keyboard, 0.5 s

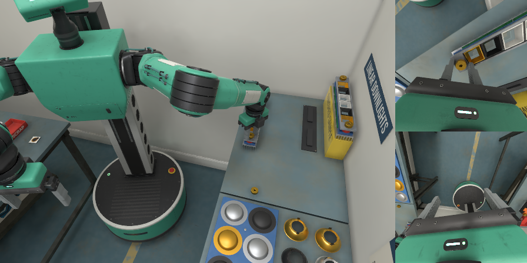R -400 519 291, 0 100 0, -100 0 -3, 110. L 173 762 703, 0 100 0, 84 0 54, 35. Base. Camera 1633, -4 72 69, 100 6 0

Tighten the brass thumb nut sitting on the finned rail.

L> q61
